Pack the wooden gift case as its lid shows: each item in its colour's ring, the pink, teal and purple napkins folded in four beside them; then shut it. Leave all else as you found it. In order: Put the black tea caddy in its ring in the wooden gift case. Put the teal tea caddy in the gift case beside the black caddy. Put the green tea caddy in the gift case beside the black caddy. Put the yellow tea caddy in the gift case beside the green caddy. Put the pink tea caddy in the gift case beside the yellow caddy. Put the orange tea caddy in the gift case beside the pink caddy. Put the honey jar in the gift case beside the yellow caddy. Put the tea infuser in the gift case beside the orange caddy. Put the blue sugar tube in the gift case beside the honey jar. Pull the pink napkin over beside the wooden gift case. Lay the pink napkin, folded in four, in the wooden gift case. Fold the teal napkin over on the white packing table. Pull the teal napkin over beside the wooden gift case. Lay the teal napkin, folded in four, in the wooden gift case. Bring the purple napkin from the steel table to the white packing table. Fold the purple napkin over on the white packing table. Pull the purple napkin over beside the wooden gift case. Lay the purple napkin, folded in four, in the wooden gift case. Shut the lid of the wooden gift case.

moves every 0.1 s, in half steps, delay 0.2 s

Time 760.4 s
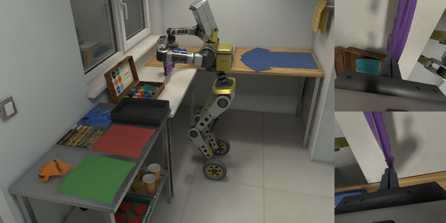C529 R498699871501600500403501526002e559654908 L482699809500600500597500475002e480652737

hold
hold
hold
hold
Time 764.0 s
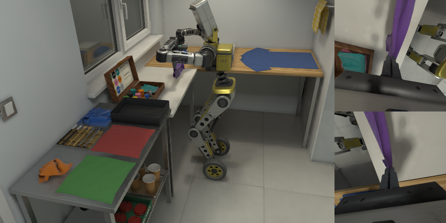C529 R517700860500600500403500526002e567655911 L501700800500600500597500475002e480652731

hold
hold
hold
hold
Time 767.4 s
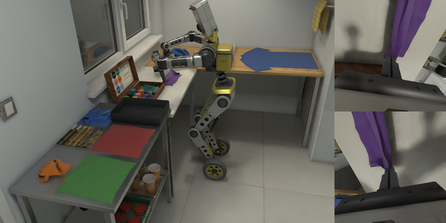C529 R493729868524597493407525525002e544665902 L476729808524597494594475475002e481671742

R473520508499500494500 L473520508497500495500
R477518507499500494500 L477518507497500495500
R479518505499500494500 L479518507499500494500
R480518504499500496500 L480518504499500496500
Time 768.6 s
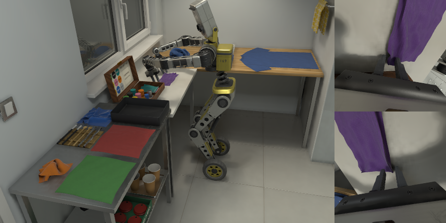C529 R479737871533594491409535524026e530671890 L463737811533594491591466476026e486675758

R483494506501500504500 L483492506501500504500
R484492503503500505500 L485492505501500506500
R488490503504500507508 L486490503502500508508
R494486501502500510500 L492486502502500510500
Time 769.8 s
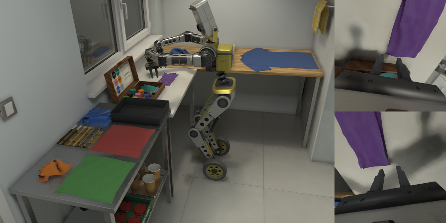C529 R476723872514599497404514526034e537663897 L460723812513599496596486474034e482665749

R500500500500500500500
hold
hold
R500502500500498500500 L502500502502498500500
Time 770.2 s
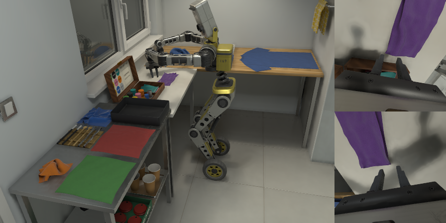C529 R476723872514599496404514526034e537663897 L460723812513599496596486474034e482665748

R500500498500494502503 L506500501502494502503
R499498494499490504500 L513500501500488502500
R498498492499486504500 L517498502501484504500
R499498488499480504500 L521498502503478505500
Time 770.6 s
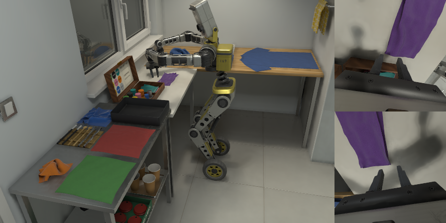C529 R476723872512599497403513522037e537663897 L462723812513599497597487479037e481665747

R499498484499476504503 L525496503503474505503
R499498484499472506500 L529496504503472505500
R499498484497470507500 L532496505503470505500e497488484
R499496484495468507500 L532498505503466505500
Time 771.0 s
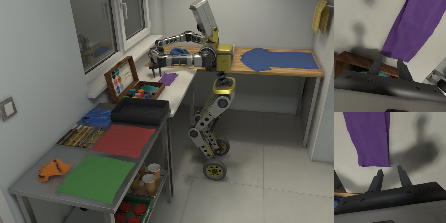C529 R476723869509600498400509504040e537663897 L467723813508600501600492497040e480665743

R498496482495468507503e503496503 L534498507501464506503
R498498480497466505500e500494498 L534498507501464506500
R498498480497466505500 L532496507501464506500
R497498478495468505500 L530498508501464506500
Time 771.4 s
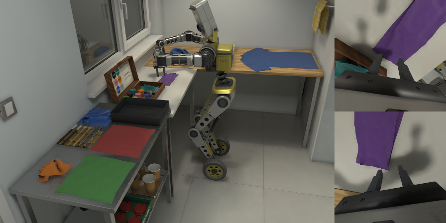C529 R476722865505600497402504478043e538662898 L475722815502600504597497524043e480663740

R498498480495468503503 L531498510501466506503
R500500480496470501500 L527500511503470503500
R500500480496472501500 L523500511502472502500
R498500480496472499500 L521502512502472502500
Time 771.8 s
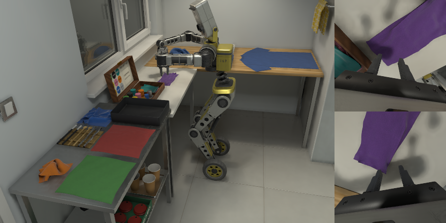C529 R475722860504600495411501455046e537663897 L481721817497600506588500548046e480662741

R498502480498472498500 L519502514502472502500
R499506478498470498500 L518506517502470502500
R499508476498470498503 L518510519502470502503
R499512476498468498500 L519512520500470502500
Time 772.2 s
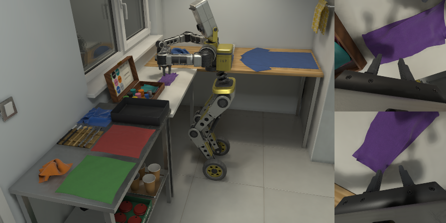C529 R475722855506600493423500436046e534664895 L485722820494600506575500566046e481662745

R500514473497468497500e482500483 L519512522502470502500e504498530
R500514473497468497500 L520514524502470502500
R498514472498468498500 L520514524502470502500
R500516473498470498500 L519516522500470502500
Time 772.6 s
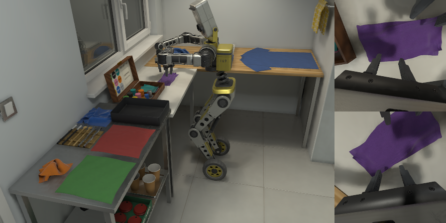C529 R475725849510599493441500419049e531664891 L490725825491599506557500582049e482663751

R501514475499472496500 L515514521501472504500
R499514478499474496500 L515514521503476503500
R500514480500476498503 L514514519502478502503
R500512482498480498500 L512512516500482500500
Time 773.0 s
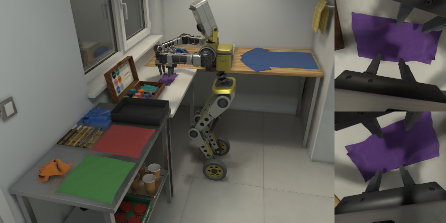C529 R475728844513599495460500408049e527666887 L493728830488599505539500592049e484665757

R499510486498484498500 L509508512500486502500
R500506490500488500500 L506506509500490502500
R501504494500494500500 L503504505500492500500
R499502496500498500500
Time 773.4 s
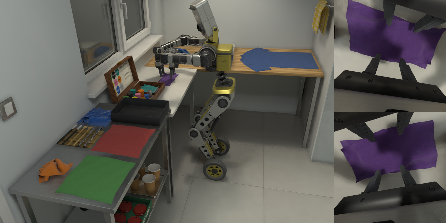C529 R475730841515599496473500404052e525668885 L495730833487599503528500596052e486666761

hold
hold
hold
R498502500 L497504503500500502500
R496506501500500498500 L493508504
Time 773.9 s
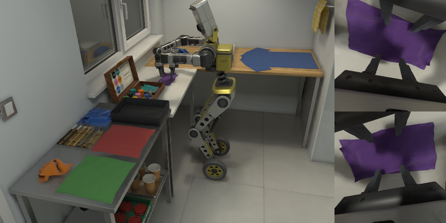C529 R475731840515599496473500404052e525668884 L496731833487599503526500597052e486667762

R496512499 L491512504501500504500
R496516499500500498500 L487516505
R496518501 L489516506503500503500
R496516501 L491516504
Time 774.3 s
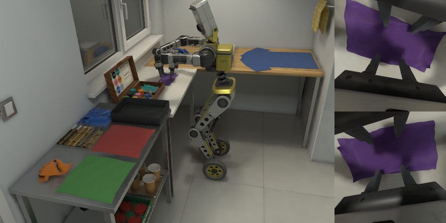C529 R474733840516599495474500404052e524669883 L493733834485599504526500597052e487668762

R496514501 L492514502
R498512500 L494512501
R500512498 L498512500
R500512498 L498512500
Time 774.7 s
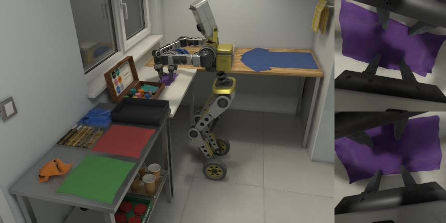C529 R473736840516599495473500404052e523671882 L492736835484599505526500597052e487670762

R500510500 L498510500
R498506500 L500506500
L500502500
R500500500
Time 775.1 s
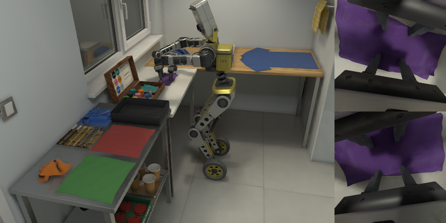C529 R473738840517599495473500404052e523672882 L492739835484599505526500597052e487671762

hold
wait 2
R500504500 L498504500
R500506500 L498506500
R502508500 L500506500
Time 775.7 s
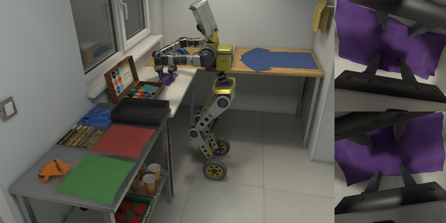C529 R473739840516599495473500404052e523672882 L491739835484599505526500597052e487671762

R502508500 L500506500
L498508500
hold
hold
R502508500500500498490 L500508500500500500490
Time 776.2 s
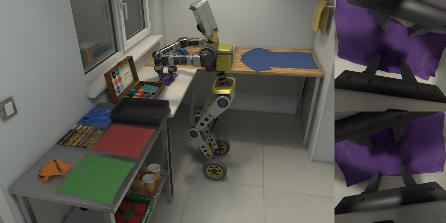C529 R473739840516599496473500404052e523672882 L491739835483599505526500597052e487671763

hold
L500506500
R500506500
R500506500498498498490 L500508500500500500490
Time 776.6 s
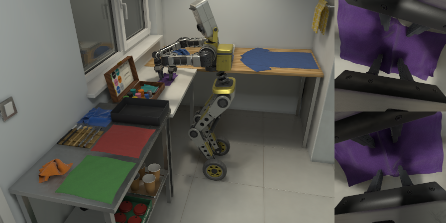C529 R473739840516599496473501404042e523672882 L491739835483598505526500597042e487671763

R500506500498498498490 L500508500500500500490
R502508500500500500492 L500506500500500500493
hold
R500506500500500498490 L500508500500500500490
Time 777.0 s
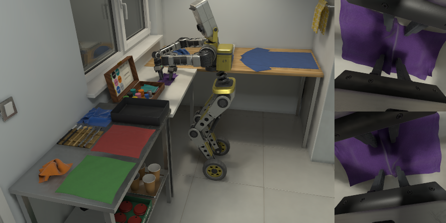C529 R473739840517599496474500403024e523673881 L491739835483598505526500597026e487671763

R500506500498500498490 L500508500500500500490
R500508502498500500494 L500508500500500500493
hold
L502508500
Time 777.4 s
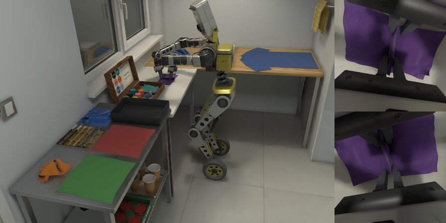C529 R473739840516599495474500403010e523673882 L491739835483598505526500597008e487671763

hold
R502508502500500498495 L502508498498502498495
R500506502500500498495
R500508500 L502508500500500498500
hold
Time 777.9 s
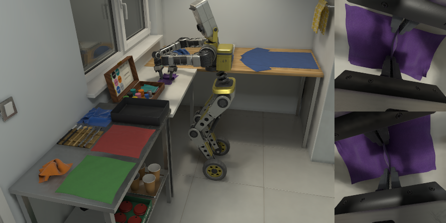C529 R473739840517598495474500403006e523673882 L491739835483598505526500596003e487671763

hold
hold
R500506500500500500500 L502506500
R500504500 L502502500
R500502500 L502498500
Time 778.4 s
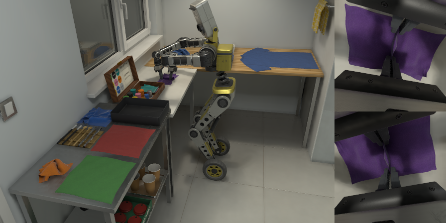C529 R473739840517598495474500403006e523673881 L491739835483598505526500597003e487671763

R500496500 L502494500
R500488500 L502488500
R500482500 L502482498
R498476500 L500476498
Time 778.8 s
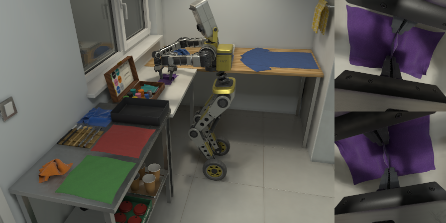C529 R473738840517598495474500403003e523672882 L492738835483598505526500596003e487671763

R498472498 L500472498
R500470498 L500470498
R500468498 L500468498
R500466498 L500466498
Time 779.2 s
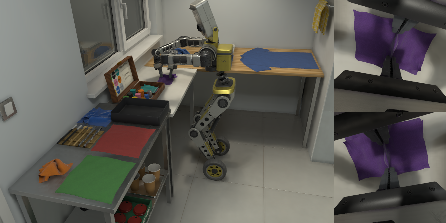C529 R473732840517598495474500403003e523670882 L491732834483599505526500596003e486668762

R499464496 L500464498
R497462497502502500500 L500462498
R497460497 L499462496500502500500
R499458496500502500500e498492498 L499458494e497472495
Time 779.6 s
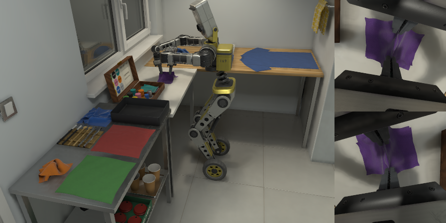C529 R473723839517598496473500404003e523666882 L491723834483598505526500596003e486664761

R499456496e498474500 L499456494
R497456497500502500500e499466496 L499454496498502500500
R497452497e497468495 L499452494
R499450496500502500500e497476495 L499448494500502498500
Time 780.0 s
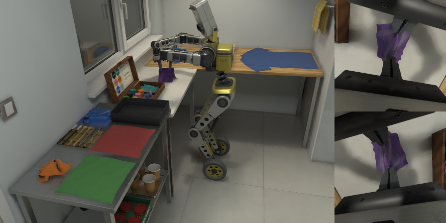C529 R472714838517598495472500404003e522661882 L491714833483598505528500596003e485658760

R499450496 L499450494500504498500
R499468496500502500500 L499470496
L500492498500500500500
L498500500
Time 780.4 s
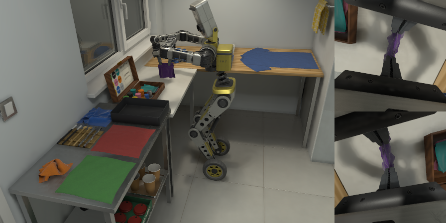C529 R472704837517598495471500404003e522656881 L491704832484599505530500596003e485653758

hold
hold
hold
hold
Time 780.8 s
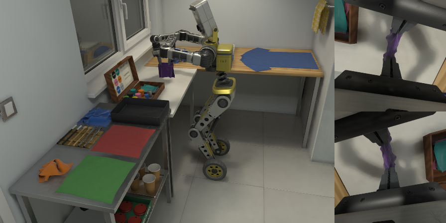C529 R472704837517598495471500404003e522656881 L490704832484599505529500596003e485653758

hold
hold
hold
hold
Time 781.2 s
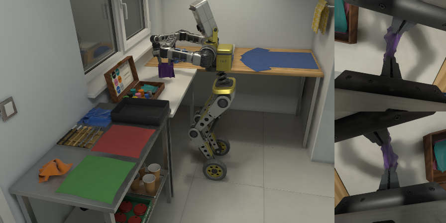C529 R472704837517598495471500404003e522656881 L490704832484599505529500596003e485653758

hold
hold
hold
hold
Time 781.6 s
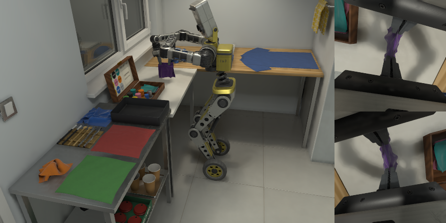C529 R472704837517598495471500404003e522656881 L490704832484599505529500596003e485653758

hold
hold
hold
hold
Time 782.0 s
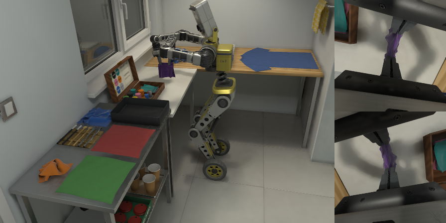C529 R472704837517598495471500404003e522656881 L490704832484599505529500596003e485653758

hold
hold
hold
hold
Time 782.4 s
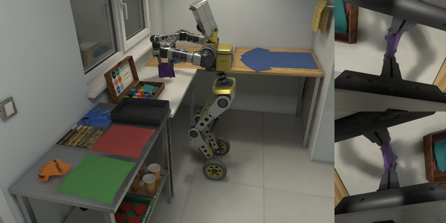C529 R472704837517598495471500404003e522656881 L490704832484599505529500596003e485653758

R495484497498506500500 L496482493500506500500
R492468493498512500500 L491466486498512500500
R492462490498514502500 L489464480498514500500
R491468488498514502500 L489468480496514501500
